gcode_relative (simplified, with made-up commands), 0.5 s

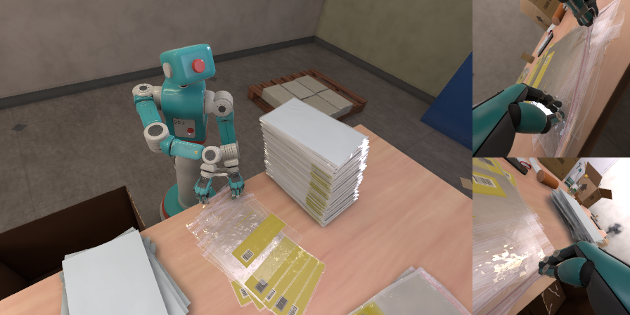R 426 120 787, 13 12 -98, 89 -46 6, 0, tips 10 28 83, 16 31 82, 5 34 84, -6 27 40, -14 26 36. L 371 217 751, 21 8 -97, -91 -33 -23, 3, tips 10 -25 82, 16 -38 83, 4 -37 83, -6 -26 44, -14 -25 39. Camera 933 151 1531, -70 7 -71, 0 100 10

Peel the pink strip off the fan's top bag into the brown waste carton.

T1 G91 G1 X15.7 Y-12.0 Z9.2 A-1.1 B0.0 C6.5 S0.0
T2 G91 G1 X0.0 Y0.0 Z0.0 A0.0 B0.0 C0.0 S7.8
